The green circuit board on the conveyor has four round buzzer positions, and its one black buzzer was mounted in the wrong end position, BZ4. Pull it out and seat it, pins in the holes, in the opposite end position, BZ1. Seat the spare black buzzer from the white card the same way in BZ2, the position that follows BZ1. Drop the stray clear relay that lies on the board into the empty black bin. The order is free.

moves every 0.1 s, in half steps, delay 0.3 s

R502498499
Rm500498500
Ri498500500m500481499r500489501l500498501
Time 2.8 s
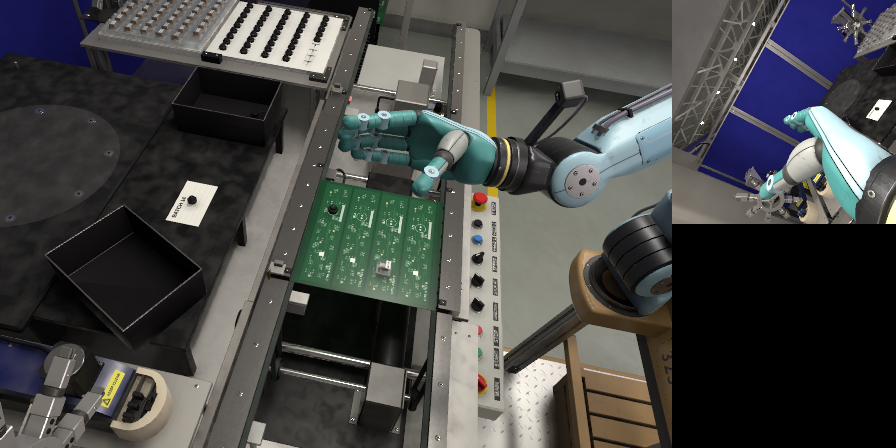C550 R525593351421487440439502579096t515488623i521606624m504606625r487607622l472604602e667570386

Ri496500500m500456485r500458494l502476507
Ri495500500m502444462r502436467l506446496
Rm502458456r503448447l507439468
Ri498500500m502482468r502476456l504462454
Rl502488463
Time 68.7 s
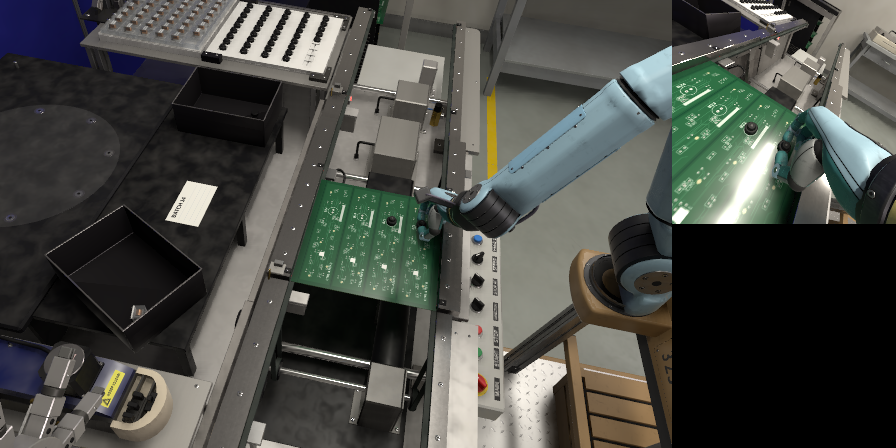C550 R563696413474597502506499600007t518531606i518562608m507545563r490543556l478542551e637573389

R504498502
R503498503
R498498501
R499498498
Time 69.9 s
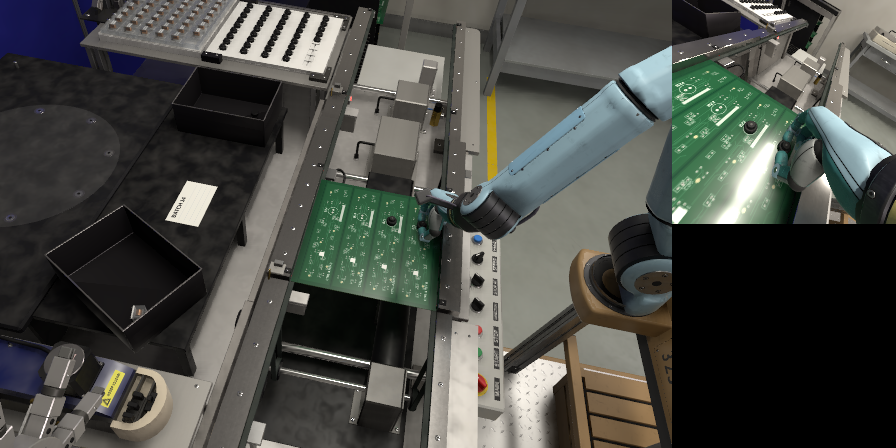C550 R563697413474597502506499600007t518531606i518562608m507545563r490543556l478542551e636573389

R503500497
R504500499
hold
R501498502
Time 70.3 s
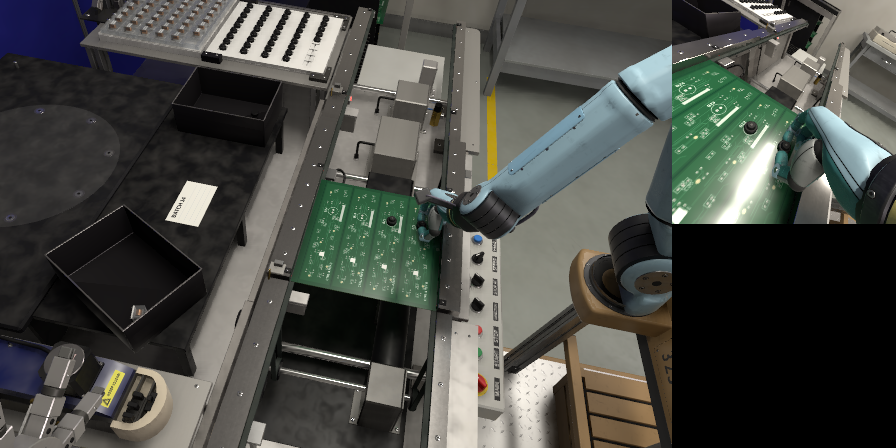C550 R563697413474597502506499600007t518531606i518562608m507545563r490543556l478542551e636573389

hold
R500498500
hold
R502500499
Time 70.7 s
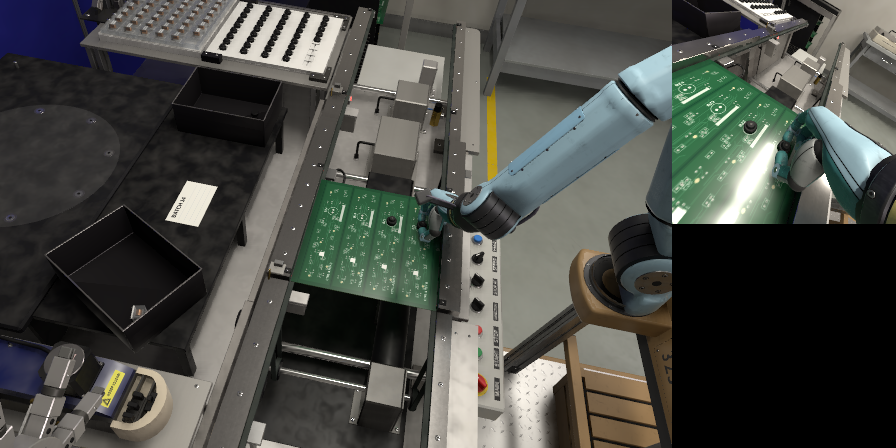C550 R563697413474597502506499600007t518531606i518562608m507545563r490543556l478542551e636573389

R502502499
R502504499i502490495r500501500
hold
hold
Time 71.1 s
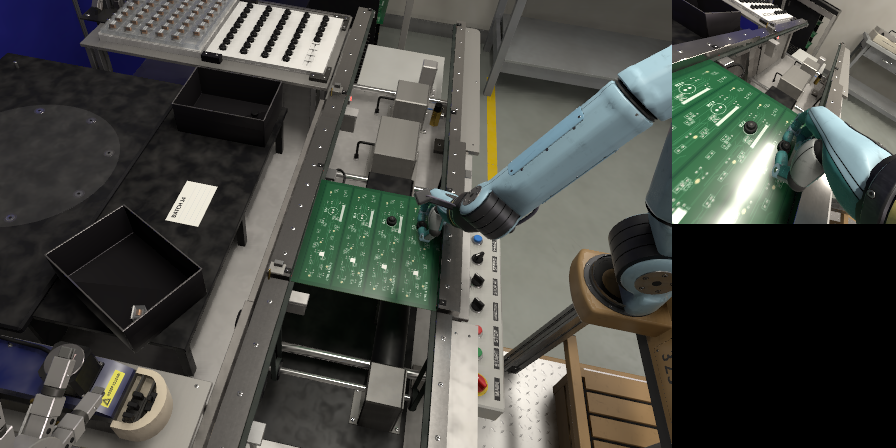C550 R563697413474597502506499600007t518531606i518562608m507545563r490543556l478542551e636573389

hold
hold
Rt500503499i501495498
Rt500500499i500499500
Rt500499500i500501500
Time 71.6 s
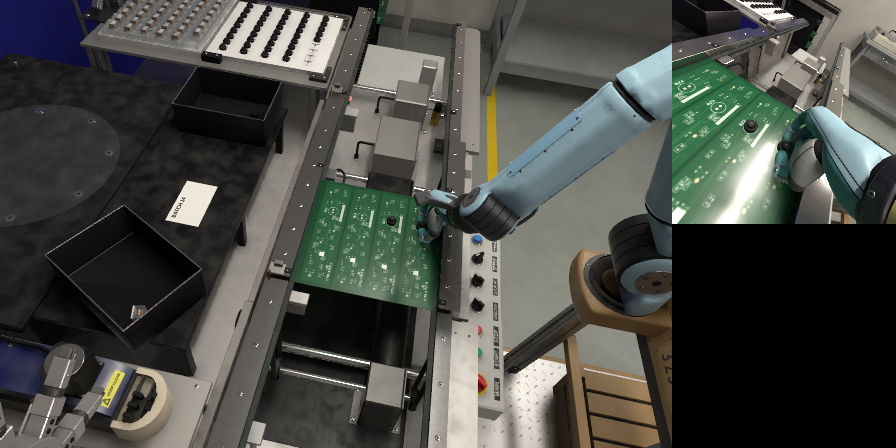C550 R563698413474597502506499600007t518531606i518562608m507545563r490543556l478542551e635573390

hold
Rt500499500i500501500
Rt500498500i500501500
Rt500496501i500503500
